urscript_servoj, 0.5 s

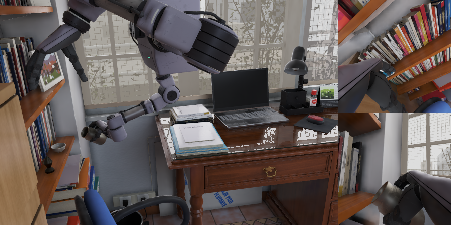R joints -24 6 98 97 62 -42, 327 -429 856, 64 -48 -60, -9 -82 56, 66, tips 15 5 125, 24 85 126, 5 86 126, -14 87 122, -36 84 109. L joints 29 88 125 -96 85 -145, 381 348 1328, 0 0 -100, -100 0 0, 96, tips 15 12 123, 26 -105 124, 5 -106 125, -16 -106 122, -40 -102 103. Torso joints 743. Base. Camera 320 1127 1490, -25 -91 -34, -96 29 -5
servoj([-0.4203, 0.1008, 1.7166, 1.6864, 1.0841, -0.7250]) # right
rq_move(80) # right
set_thumb([0.015, 0.005, 0.125]) # right
set_index([0.024, 0.085, 0.126]) # right
set_middle([0.005, 0.086, 0.126]) # right
set_ring([-0.014, 0.087, 0.122]) # right
set_little([-0.036, 0.084, 0.109]) # right
servoj([0.5063, 1.5361, 2.1855, -1.6792, 1.4762, -2.5242]) # left
rq_move(0) # left
set_thumb([0.015, 0.012, 0.123]) # left
set_index([0.026, -0.105, 0.124]) # left
set_middle([0.005, -0.106, 0.125]) # left
set_ring([-0.016, -0.106, 0.122]) # left
set_little([-0.040, -0.102, 0.103]) # left
set_torso([0.743])
set_base([0.000, 0.000, 0.0000])

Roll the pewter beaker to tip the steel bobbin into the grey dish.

servoj([-0.4415, 0.0908, 1.6529, 1.2602, 0.9129, -0.4861]) # right
rq_move(120) # right
set_thumb([0.016, 0.037, 0.121]) # right
set_index([0.023, 0.072, 0.125]) # right
set_middle([0.006, 0.077, 0.125]) # right
set_ring([-0.013, 0.082, 0.122]) # right
set_little([-0.037, 0.083, 0.109]) # right
servoj([0.5090, 1.5318, 2.1855, -1.6816, 1.4805, -2.5248]) # left
set_base([0.000, 0.000, -0.0002])
